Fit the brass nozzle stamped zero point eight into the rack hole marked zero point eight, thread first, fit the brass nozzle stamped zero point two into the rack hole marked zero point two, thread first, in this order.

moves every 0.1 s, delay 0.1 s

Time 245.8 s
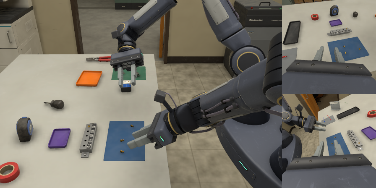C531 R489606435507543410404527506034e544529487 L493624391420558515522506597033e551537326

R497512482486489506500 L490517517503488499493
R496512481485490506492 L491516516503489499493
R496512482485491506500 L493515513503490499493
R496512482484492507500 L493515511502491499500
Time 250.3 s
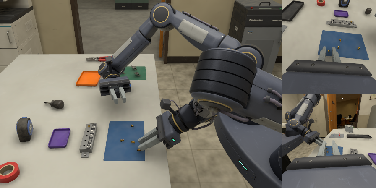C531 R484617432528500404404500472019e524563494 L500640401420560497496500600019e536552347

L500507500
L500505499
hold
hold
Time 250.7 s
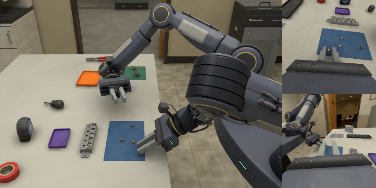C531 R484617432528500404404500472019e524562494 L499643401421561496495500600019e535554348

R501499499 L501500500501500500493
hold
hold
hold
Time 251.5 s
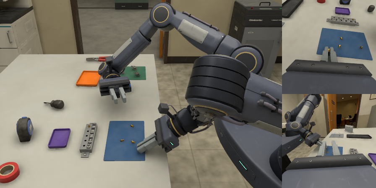C531 R484617432528500404404500472019e524563494 L499643402420560496495500600005e535554348

hold
L501500499500500500504
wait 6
L501495499
L500491499
R501499498 L500485501500502499500
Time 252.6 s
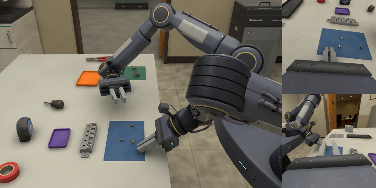C531 R484617432528500404404500472019e524563494 L499642401420560496495500600005e535554348

L499483502500506497500
R502499498 L498485503499511494500
R502499498 L496489504499514492500
R502499498 L496492505500516492500
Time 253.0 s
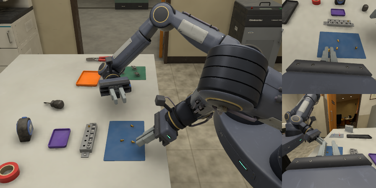C531 R484617431528500404404500472019e524562494 L498636403425566506509501600005e540546341

R501499498 L496492505501518493500
R501499498 L496492505502518495500
R501499498 L496491505503518496500
R502499498 L496491505504518496500
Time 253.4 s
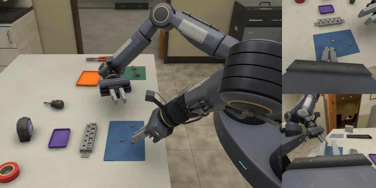C531 R484617431528500404404500472019e524562494 L496633405434572523531498595005e544542333

R502499498 L497491505505518497500
R502499498 L497492505506518499500
L497492505507518501500
R501499498 L497492505508518502500
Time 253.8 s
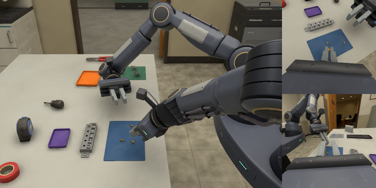C531 R485617430528500404404500472019e524562494 L494630407445571543554491584005e548540326

R501499498 L497491504509517503500
R502499498 L498491504510516504500
R502500498 L498491504511515505500
R501500498 L498492504512514506500
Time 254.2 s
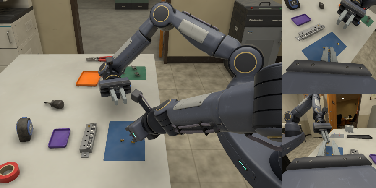C531 R485617430528500404404500472019e524562493 L493626410456560566575484564005e550545315

R501499498 L498492504512513507500
R502499498 L498493503513512508500
R502499497 L498492503513511509500
R503499493 L498492503514510510500
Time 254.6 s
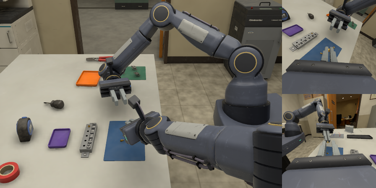C531 R485617429528500404404500472019e524562493 L492624411463545581585483549005e549557306

R504499489 L498492504514509510500
R506499485 L498493503514507511500
R506499482 L499493503513506512500
R507499481 L499493502513505512500
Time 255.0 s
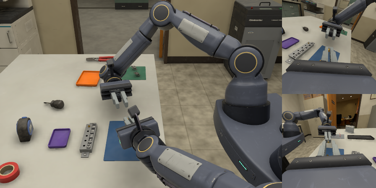C531 R486617424528500404404500472019e524561492 L490621412468523592593489535005e549577298

R506499482 L499494502513505512500
R505499486 L499495502510504510500
R503499491 L500496501507502507500
R502499496
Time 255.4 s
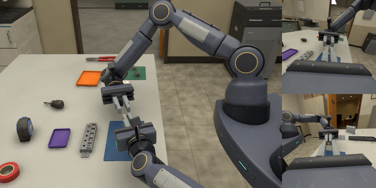C531 R488617417528500404404500472019e523560490 L489619413472503596596499528005e550595296

hold
hold
L501499500500500500500
hold
hold
L501500501
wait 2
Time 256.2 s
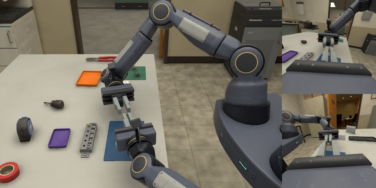C531 R488617417528500404404500472019e523559490 L489618413472501596596500528005e550598296

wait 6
R502500498
R503500497 L501499500
R504500496
R504499496500500499500
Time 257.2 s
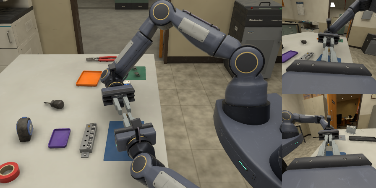C531 R489617416528500404404500472019e523559490 L489618414472501596596500528005e550598296

R504499496
R503499497
hold
hold
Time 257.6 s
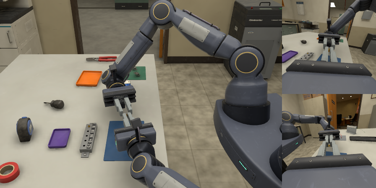C531 R490617415528500404404501472019e523559489 L489618414472501596596500528005e550598296

R501500500500500500481
hold
hold
hold
hold
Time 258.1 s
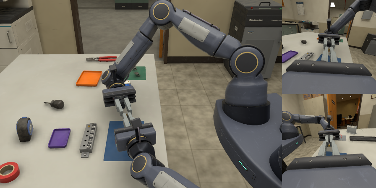C531 R490617415528500404404501472007e523559489 L489618414472501596596500528005e550598296

hold
hold
hold
L501499500500500500514
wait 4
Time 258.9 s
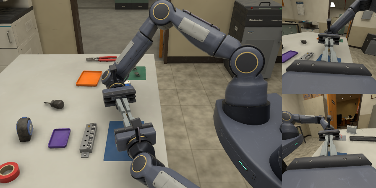C531 R490617415528500404404501472007e523559489 L489618414472501596596499528012e550598296

hold
R500499500 L502499497
R498499503 L503499492
R494500505503503500500 L502499484500501500500
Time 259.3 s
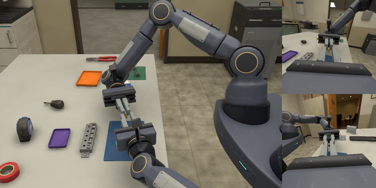C531 R489617415528500404404501472007e523559489 L490618413472501596596500528019e550598296

R490502506507507499500 L500499475500503500500
R487504505510510498500 L493497467501506501500
R485506504512512498500 L482497462501509501500
R484507503513513498500 L477496465500510500500
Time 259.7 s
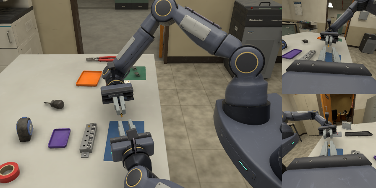C531 R485619417518509402402505483007e524556490 L488618402478500597597500522019e553593292

R484508504513513498500 L478496471500509500500
R484507503513514498500 L486497481500507500500
R485507503513514498500 L494499492
R485507504513514498500 L499498498
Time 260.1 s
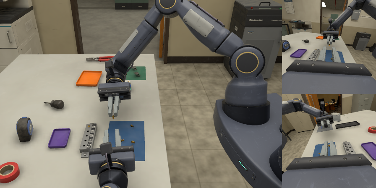C531 R478622419499527404401509503007e528548489 L480617391489500599599499511019e549587296

R484508504514513498500
R484508504514513497500
R484507503513513497500
R484507504513514498500
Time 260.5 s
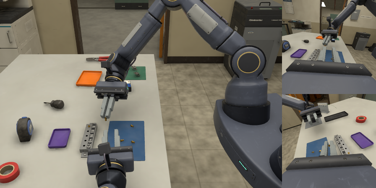C531 R471626420483545413404511524007e531541485 L480617391489500599599500511019e549587297

R484507504513514498500
R484507504513514498500
R484508504514513498500
R484508504514513497500
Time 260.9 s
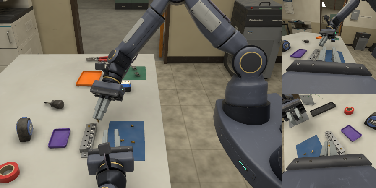C531 R463630422468563429412507546007e533535477 L480617391489500599599500511019e549587297

R485508504513513498500
R487509503511511499500
R491512501507508499500
R494512499504504499500
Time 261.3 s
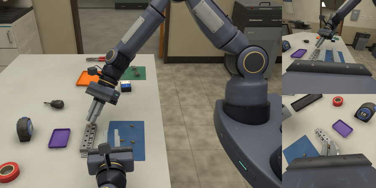C531 R457634423460574446420501560007e531533469 L480617391489500599599500511019e549587297

R497510498
R499505498
R500502499
R501500500
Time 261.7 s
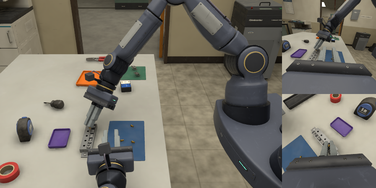C531 R456637423460575447421500561007e530534468 L480617391489500599599500511019e549587297

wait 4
R501499501
hold
hold
hold
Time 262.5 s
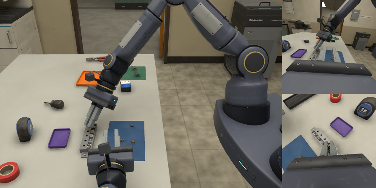C531 R456637423460575447421500561007e530534468 L480617391489500599599500511019e549587297

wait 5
R500500498
R499500496499500501500
R498500494
R497501495499500501500
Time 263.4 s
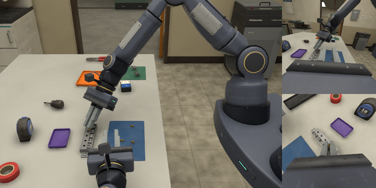C531 R455637422459574446421500561007e529535468 L480617391489500599599500511019e549587297

R498501496
R500502499
R501502500
R501503500
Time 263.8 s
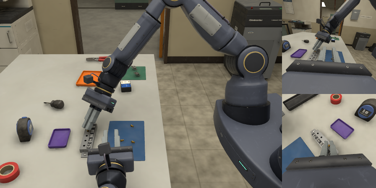C531 R454638421459573446421500561007e528536468 L480617391489500599599500511019e549587297

R501502500
R501502500
hold
R501500500
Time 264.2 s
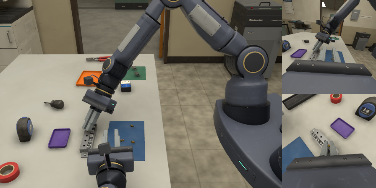C531 R454640420459573446421500561007e527537469 L480617391489500599599500511019e549587297

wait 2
R501500500
R501501500500500501510
R501501500500500501507
hold
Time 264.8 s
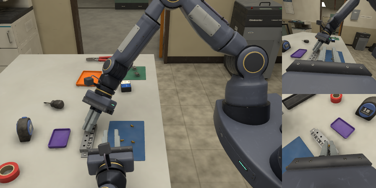C531 R454640420458573446421499561007e527537469 L480617391489500599599500511019e549587297

hold
hold
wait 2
R502496501
R503491502
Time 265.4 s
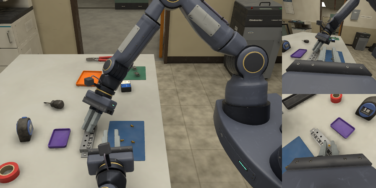C531 R454640420458573446421500561014e527538469 L480617391489500599599500511019e549587297

R505482504500501500500
R508477504501502499505
R515480502502506499500
R522487498503511499500
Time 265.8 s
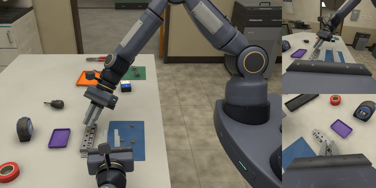C531 R456634422458573447421500562014e531533469 L480617391489500599599500511019e549587297

R525494495503513500500
R525499493503513500500
R526504494503513500500
R526504494502512502500e498520545
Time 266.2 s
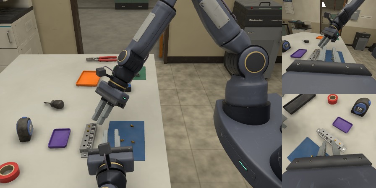C531 R465631420450576458433497574019e538526471 L480617391489500599599500511019e549587297

R525502495500511504500e496524542
R523499492499510505500e494522527
R526500491497511505500
R531501490494513507500
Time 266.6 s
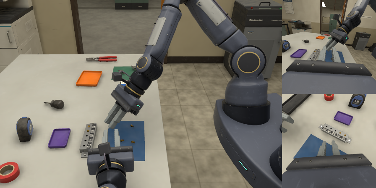C531 R475632418441574468446494584019e537535486 L480617391489500599599500511019e549587297

R528505491492512507500
R519509493492509506500
R510512495495505503500
R504511497 L501500500
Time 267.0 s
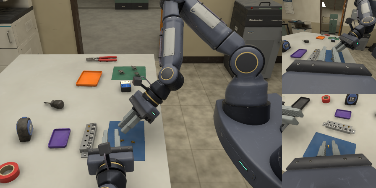C531 R486634414430565471461498592019e531547491 L480617391489500599599500511019e549587297

R500508499
hold
hold
hold
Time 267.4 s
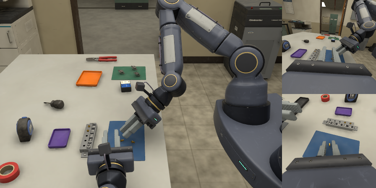C531 R486638413429564471462500593019e528552492 L480617391489500599599500511019e549587297

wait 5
R500502500
R499504499499499501500
R498508499499498501500
R498510500500497500500
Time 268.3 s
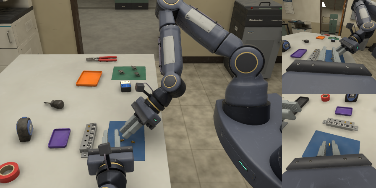C531 R486639413429564471462500592019e527553492 L480617391489500599599500511019e549587297

R498509500
R499506500500499500500
R500505499
R501503500
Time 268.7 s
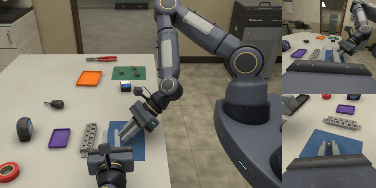C531 R485642413430564469459500591019e526557493 L480617391489500599599500511019e549587297

hold
hold
R501499500500500500493
hold
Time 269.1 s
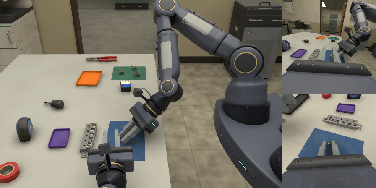C531 R485643413430564468459500591019e526558493 L480617391489500599599500511019e549587297

hold
R501499500500500501496
hold
R501500500500500500497
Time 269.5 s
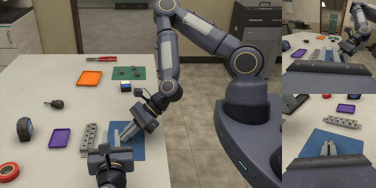C531 R485643413429563468459500591006e525558493 L480617391489500599599500511019e549587297

hold
hold
R501500500500500500504
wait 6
R501495500
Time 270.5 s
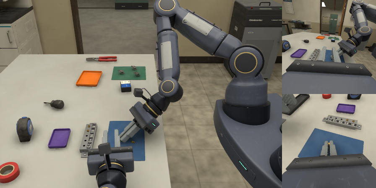C531 R485643413429563468459500591005e525558493 L480617391489500599599500511019e549587297

R501490500500499500500 L501499501
R500484499500496500500
R499482499501493498500 L501499502
R497484498502487497500
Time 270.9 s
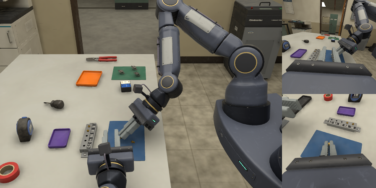C531 R485639413431564466456500590005e528554493 L480617391489500599599500511019e549587297

R497487497501483497500 L501499502
R497489498500481497500
R497489498498481497500 L501499502
R496489498496481497500
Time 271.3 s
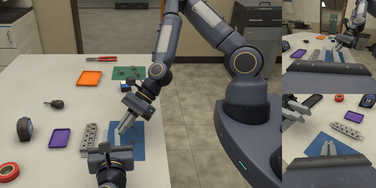C531 R483634412444567452436501577005e536543495 L480617392489500599599500511019e548587297

R497490498495481497500 L500500502
R498490498493482498500
R498489498491483499500 L501499502
R497490498489484500500
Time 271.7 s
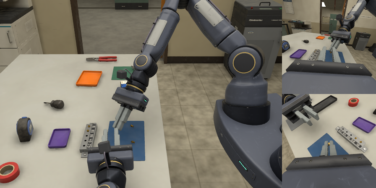C531 R481630411461564434418509557005e540541497 L479617393489500599599500511019e548588297

R497490499488484501500 L501499502
R498491499487485502500
R498490499486486502500 L501499502
R498491499485487503500
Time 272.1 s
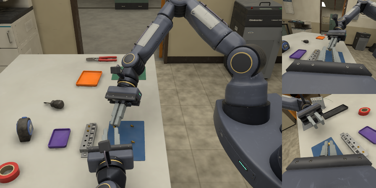C531 R480626410477551417408516535005e539551505 L479617393489500599599500511019e548588298

R498491499485487504500 L501499502
R499492499485488505500 L501499504
R499491499485488506500 L500499507
R498492499485489506500 L500499513
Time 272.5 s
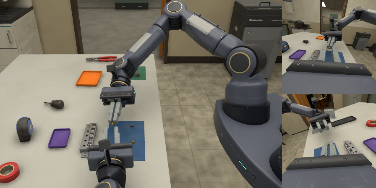C531 R479623410492531405402516514005e537565510 L479617395489500599599500511019e548588298

R498492500485489507500e494522500 L499500518e493507509
R499493500485490508500e490539498 L499500522
R499493499485491508500 L499499521
R499495500488493506500 L500499517
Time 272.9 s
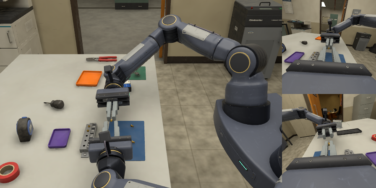C531 R478620410505510401400506496005e533579511 L478617403489500599599500511019e545589301

R500496500492495504500 L500500511
R501497499496497502500 L500499504
hold
L501499499
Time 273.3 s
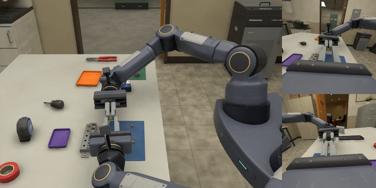C531 R478619410511499401401500489005e531588510 L478617407489500599599500511019e543590304

hold
hold
hold
R501499499
L501499499
hold
R501499499
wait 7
L501499500
L500499502
L499498504
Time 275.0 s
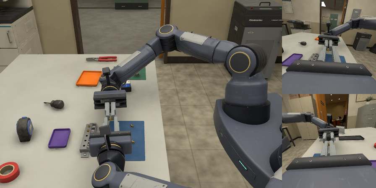C531 R478619410511500401401500489005e531588509 L478617406489500599599500511019e543590304

L499498505
L500498504
L501498502499500500500
L501498501
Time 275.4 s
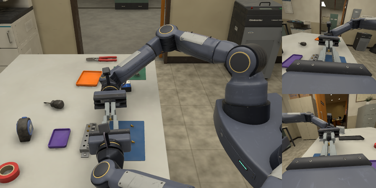C531 R478619410511500401401500489005e531588509 L477617408489500599599500511019e542590305

hold
hold
L501500499500500500481
hold
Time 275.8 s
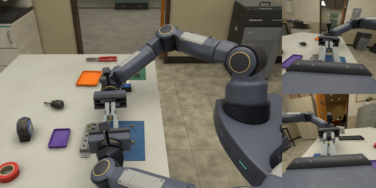C531 R478619410511500401401500489005e531588509 L477616409489501599599500511019e542589305

hold
L501499500
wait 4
R501499499500500500514
hold
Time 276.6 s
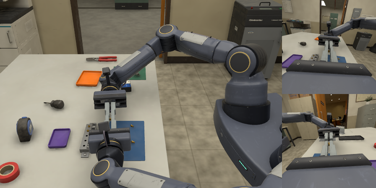C531 R478619410511500401401500489005e531588509 L477616409489501599599499511006e542589306

hold
hold
R501499500
hold
R501499503 L501500498
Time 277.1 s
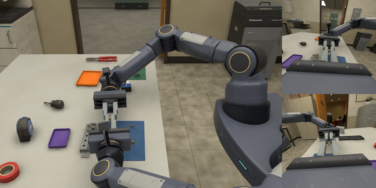C531 R478619410511500401401501489019e531588509 L477616409489501599599499511006e542589306

R500499508 L501501496499499500500
R500499518 L499504493496497499500
R501499530 L494506493491495497500
R503499539 L490508494487493496500
